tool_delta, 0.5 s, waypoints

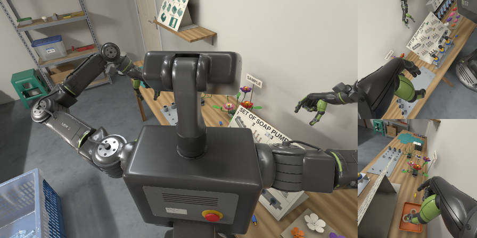R 473 556 621, -36 93 -9, -25 0 97, 47, tips 15 4 124, 15 89 126, 7 43 75, -10 40 66, -22 39 59. L -168 443 679, 0 100 0, -100 0 -2, 41, tips 15 -19 124, 23 -75 126, 7 -75 126, -10 -41 66, -21 -39 59. Base. Camera 849, -6 65 76, 100 9 0

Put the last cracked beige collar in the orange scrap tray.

R594561490500475498501i500500500m500500500r500500500l501500499 L500500500500500500499t500500500i500500500m500500500r500500500l500500500 B500500500
